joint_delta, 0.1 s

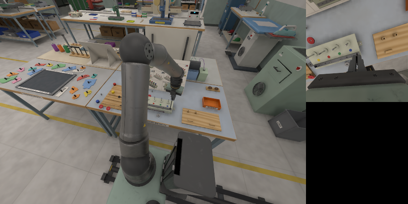R joints 75 31 -34 109 22 45 -18, -63 -477 146, -3 -2 -100, -98 21 2, 4. Torso joints 509. Base. Camera -48 76 736, 16 -62 -77, -97 -25 0

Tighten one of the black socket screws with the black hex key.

R486508476502517503577498
